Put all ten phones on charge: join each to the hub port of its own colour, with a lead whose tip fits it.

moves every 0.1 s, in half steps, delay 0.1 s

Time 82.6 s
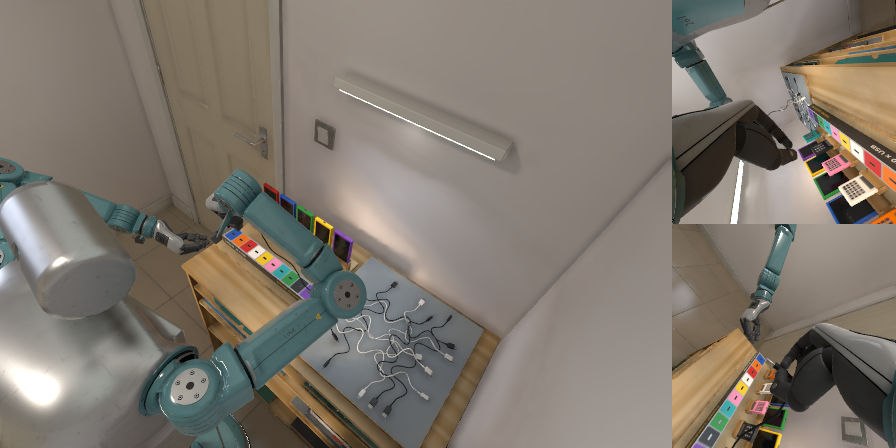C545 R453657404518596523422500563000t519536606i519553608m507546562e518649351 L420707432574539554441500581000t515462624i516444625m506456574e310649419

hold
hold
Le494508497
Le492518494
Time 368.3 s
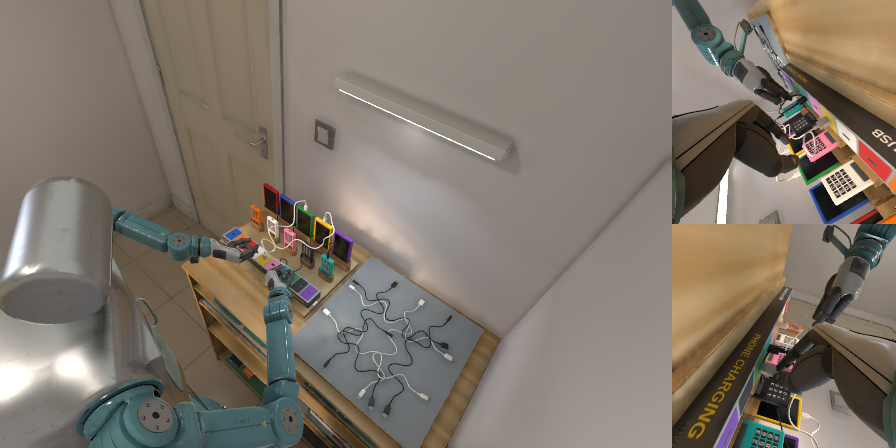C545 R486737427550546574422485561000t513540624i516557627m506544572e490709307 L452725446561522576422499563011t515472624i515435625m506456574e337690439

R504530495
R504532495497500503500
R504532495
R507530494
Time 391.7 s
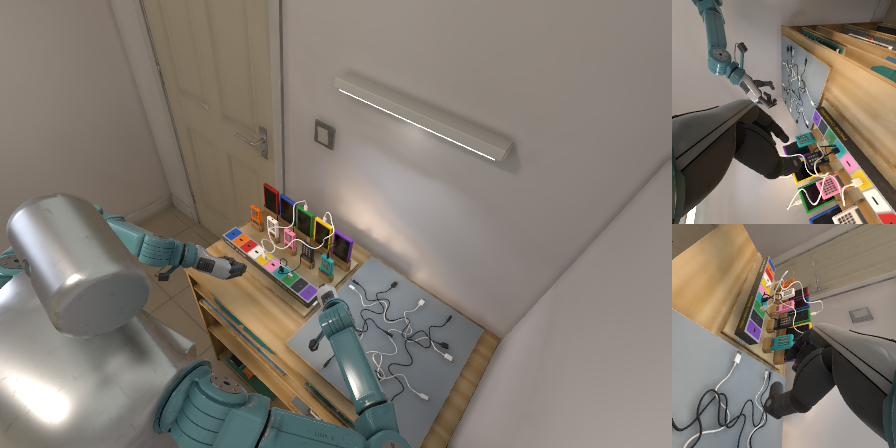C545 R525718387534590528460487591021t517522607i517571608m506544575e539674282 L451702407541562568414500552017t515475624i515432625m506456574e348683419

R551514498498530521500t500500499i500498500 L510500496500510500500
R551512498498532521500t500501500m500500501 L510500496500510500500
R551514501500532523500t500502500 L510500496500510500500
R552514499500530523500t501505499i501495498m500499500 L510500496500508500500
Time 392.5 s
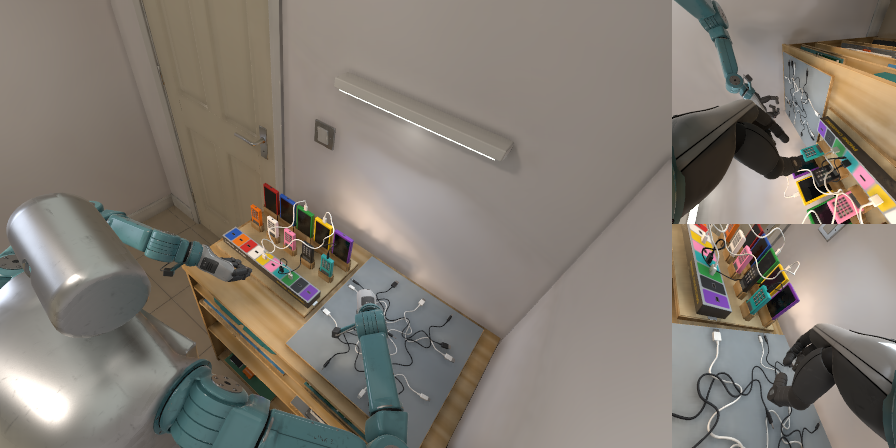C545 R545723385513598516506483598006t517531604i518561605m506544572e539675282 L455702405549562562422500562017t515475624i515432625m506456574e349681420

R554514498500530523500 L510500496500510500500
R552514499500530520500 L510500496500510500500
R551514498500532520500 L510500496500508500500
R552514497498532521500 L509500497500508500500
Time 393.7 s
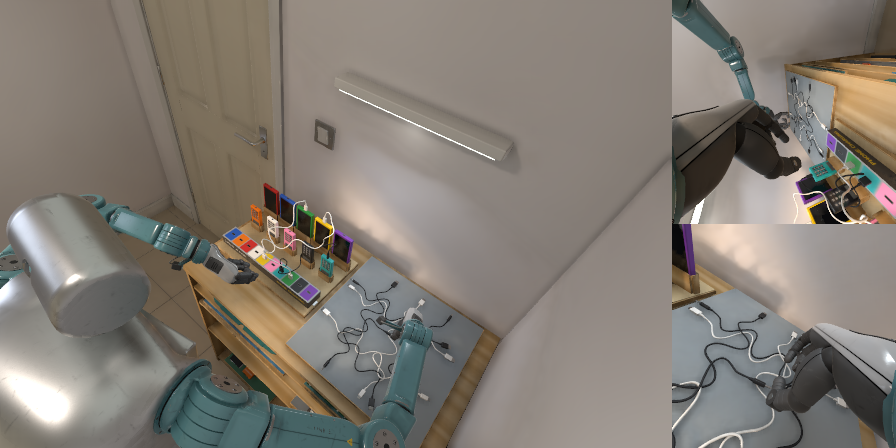C545 R574742383480597516562500578015t517525606i517568607m506543574e536686293 L460702402559561552434500575017t515475624i515432625m506456574e351677422

R504542496500500500500
R503528497
hold
R500504500
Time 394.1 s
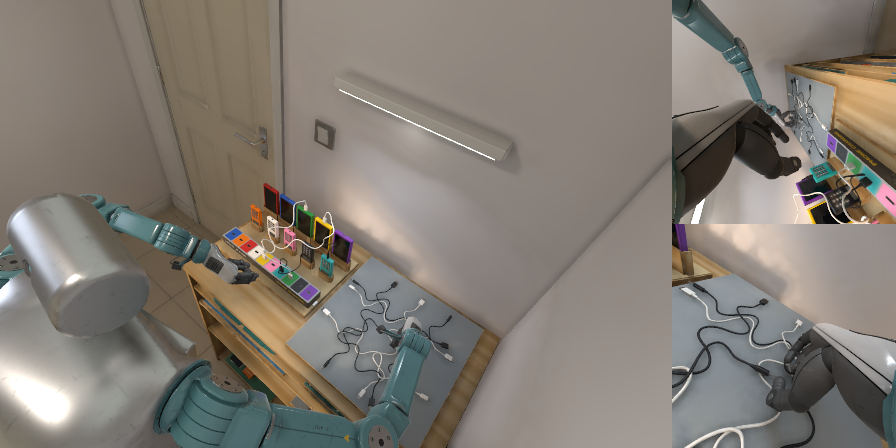C545 R575750383480597516563500578015t517525606i517568607m506543574e535688294 L460702402559561552434500575017t515475624i515432625m506456574e351677422

hold
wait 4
R489502505500496500500t501502500i500499500
R479508512500494500500t501506499i501494498m500500499
R474516514500492500500t500501500i500498500m500501500
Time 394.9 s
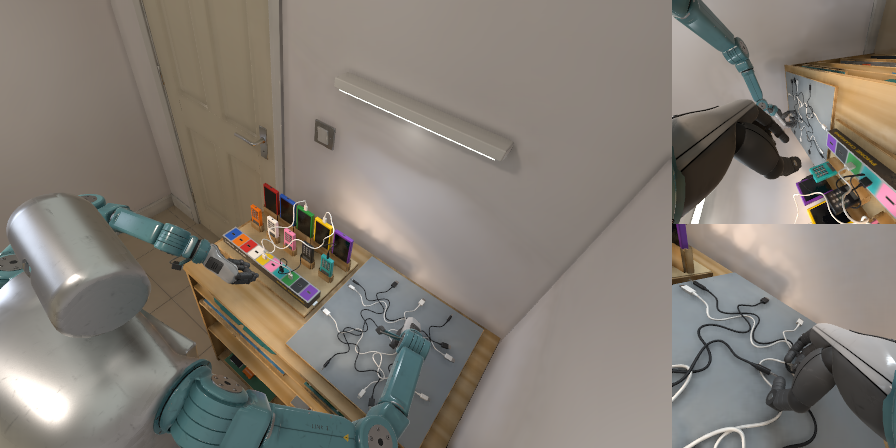C545 R574750383480597516562500579015t517525606i517568607m506543574e535689294 L460702402559561552434500575017t515475624i515432625m506456574e351677422

R477520511500494500500t500504499i501496499m500500499
R486518508500496500500t501512496i502489496m500500497
R493514504t500499500i500499500m500500501
Rt500497502i499504502
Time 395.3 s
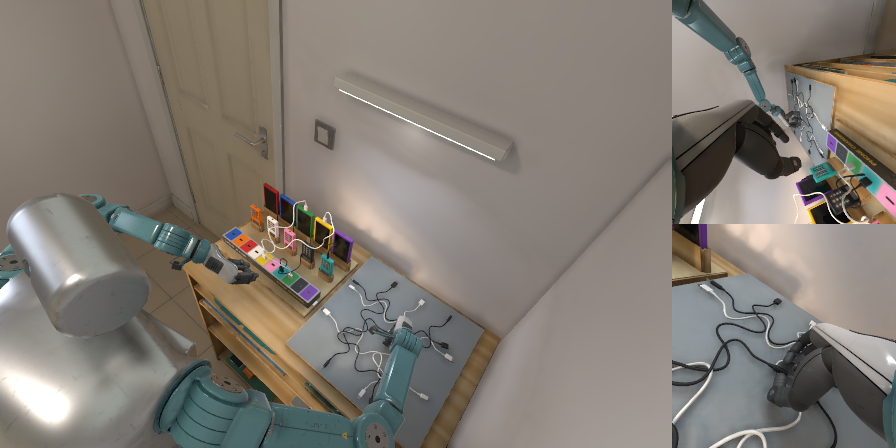C545 R569754385479597515558500581001t518535604i519559605m506543572e534691296 L460702402559561552434500575017t515475624i515432625m506456574e351677422

hold
hold
Rt500502500i500497500
Rt500505500i500495500
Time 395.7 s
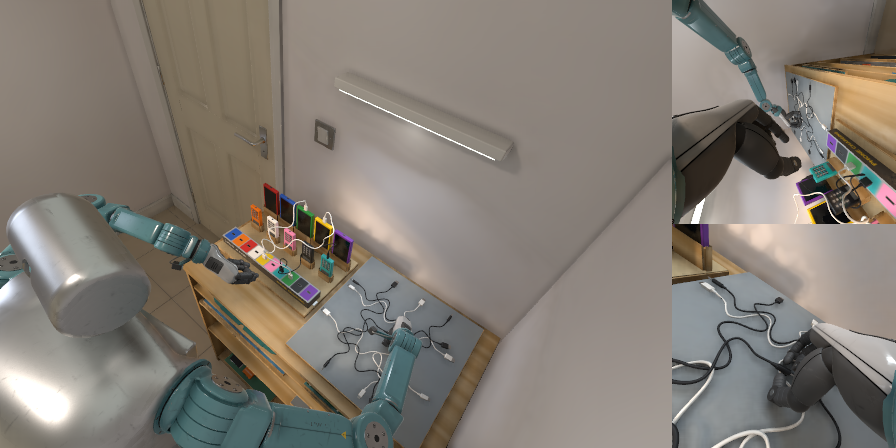C545 R569755385479597515558500581010t518529606i518565608m506544574e534691296 L460702402559561552434500575017t515475624i515432625m506456574e351677422

hold
Ri501495500
Rt500502500i501495500
Ri501495500
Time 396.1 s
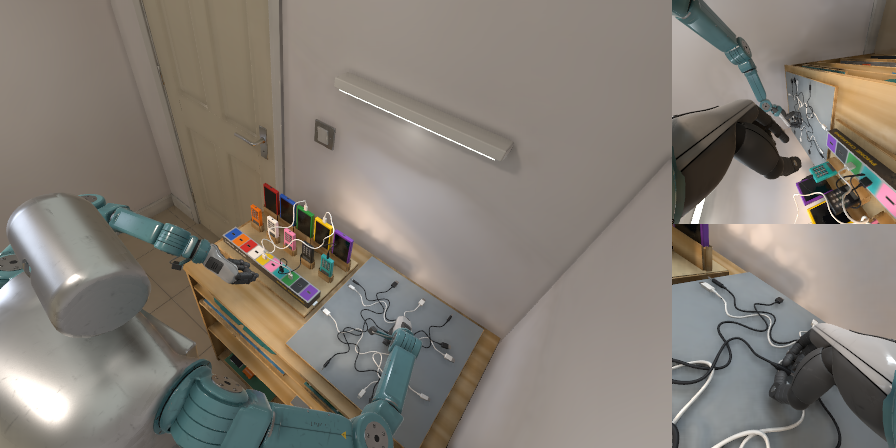C545 R569755385479597515558500581003t518534607i518560608m506544574e534691296 L460702402559561552434500575017t515475624i515432625m506456574e351677422

Rt500502500i500495500
Rt500499500i500499500
Rt501509495i502491495m500500498
Rt503519488i504483488m500500497
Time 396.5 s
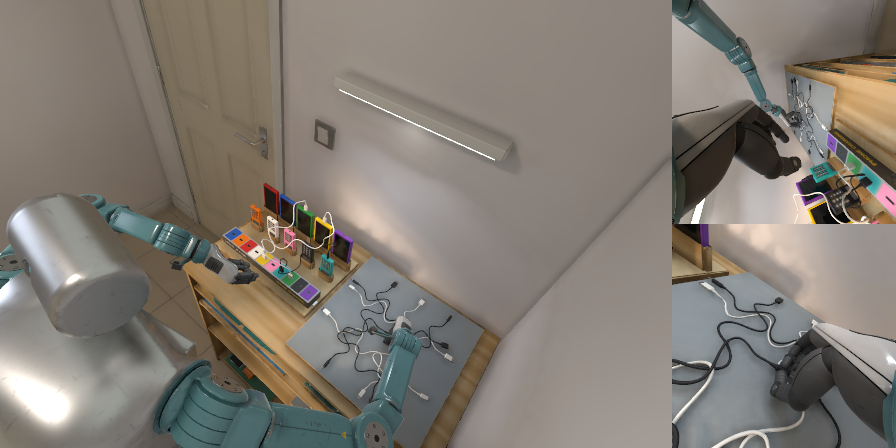C545 R569755385479597515558500581000t517535607i519555608m506544574e534691296 L460702402559561552434500575017t515475624i515432625m506456574e351677422

Rt504524484i505478483m500500497
R499496501m500500497
R499488501m500500497
R497476503m500500497e509482492
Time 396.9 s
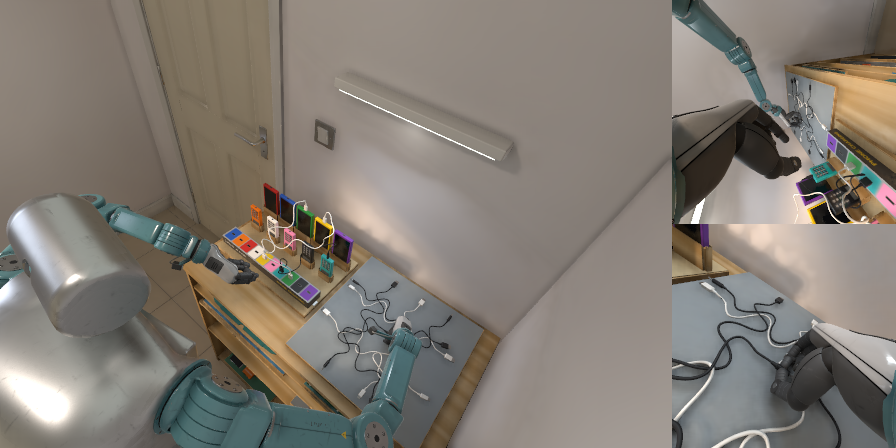C545 R569755385479597515558500581000t519537606i519554608m507544571e534691296 L460702402559561552434500575017t515475624i515432625m506456574e351677422

R496466504t502523484i505478483m500500497
R491460506
R490462507m500500497
R493474504
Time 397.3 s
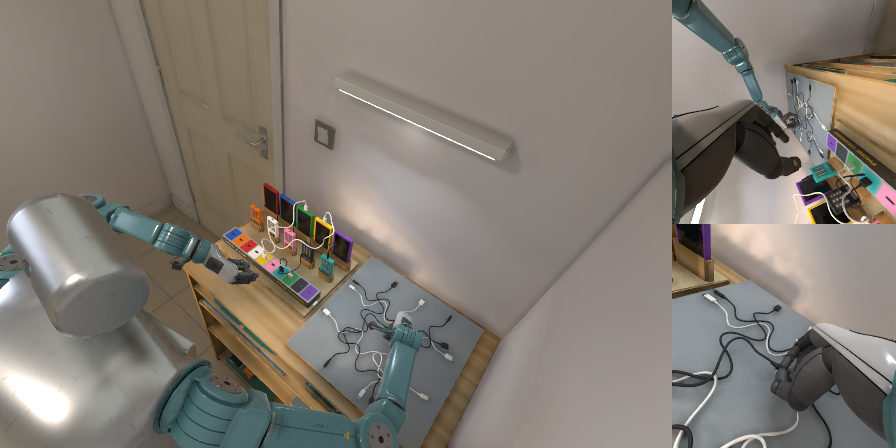C545 R568748386479597515558500581000t518537606i519554608m507544567e536688294 L460702402559561552434500575017t515475624i515432625m506456574e351677422

Ri505478482m500500497
hold
hold
R501496501m500501499 Lt500496500i500505500
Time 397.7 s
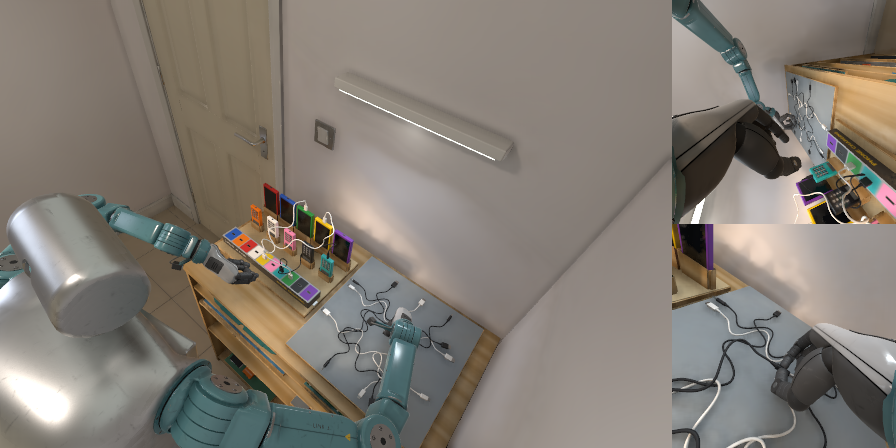C545 R567745387479597515558500581000t518537606i519554608m507544564e536686294 L460702402559561552434500575017t515475624i515432625m506456574e351677422

R501492501501498501500 L501502499
R500484500503496503500 L501502499501500499500t500496500i500505500
R500478497503494503500 L501504496500502497500t500497500i501506500
R500470497501492504500 L503504494501502496500t500497500i501505500
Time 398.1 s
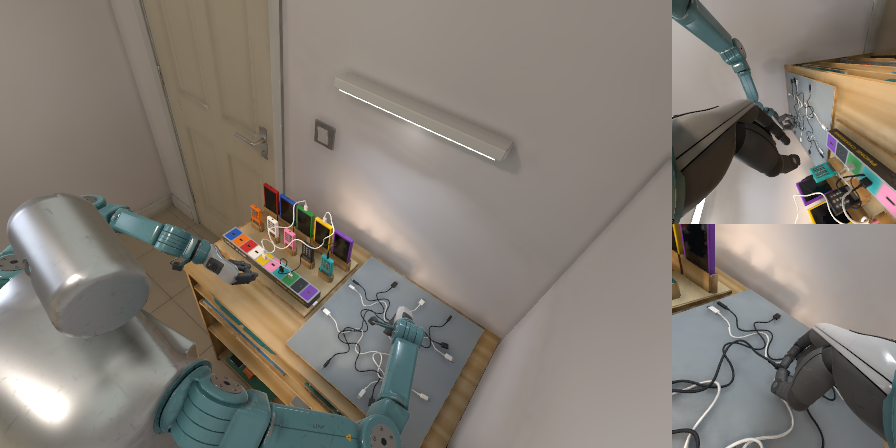C545 R567743387478596516556500583000t518537606i519554608m507545563e536686293 L461703402560561552434500575010t515471624i515437626m506456574e351677422

R500464500501490504500 L506506494503502497500t500497500i501506500
R500458497501488504500 L507506493503502497500t499497500
R500450497503486503500 L506508492501504496500t500497500i500503500
R499442496501484501500 L506508489503504494500t500496500
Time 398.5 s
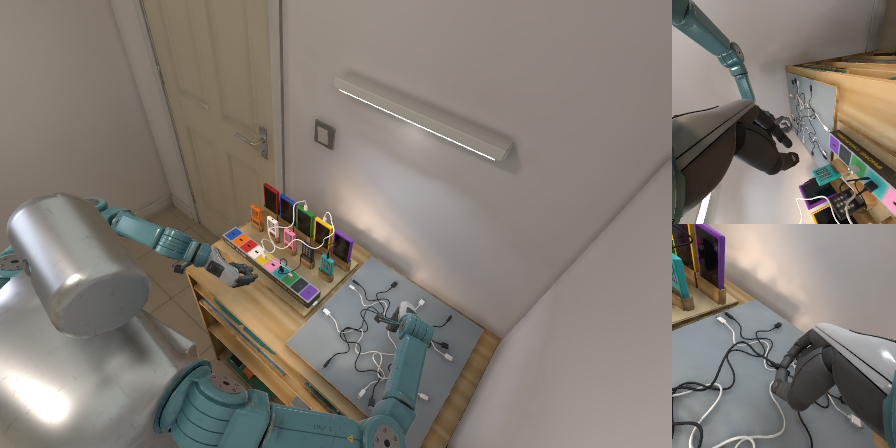C545 R567734386474595515550500587000t518537606i519554608m507545563e538683293 L462704401562559552436501577003t515468624i516443626m506456574e351679421

R497436494501482501500 L507508490504504493500t500496500
R499426496503480500500 L510510487504504493500t500496500
R497422494501478499500 L510512487504504493500t500498499i501504498
R496414493500476497500 L512514486504504493500t501492497i502511496m500500497
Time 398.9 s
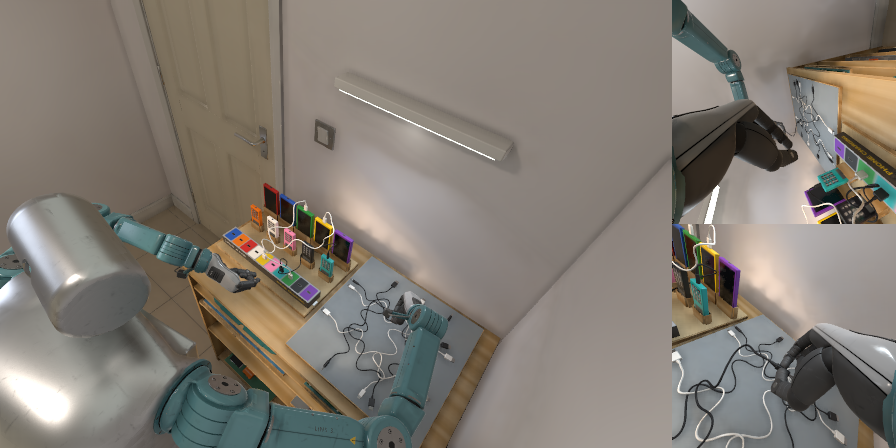C545 R566720385472595513537499593000t518537606i519554608m507545563e539679292 L464705398567554552438501579000t515463624i516444626m506456574e352682420

R494408491500474497500 L512514486506504492500t500499500i500501500m500501500
R494404491500472494500 L513514485506506492500t500493498i500505498m500500499
R493404493499470493500 L513514485506506492500t500499500i500499500m500500497
R492404491500470492500 L513514485504506490500t501492497i502508497m500500497
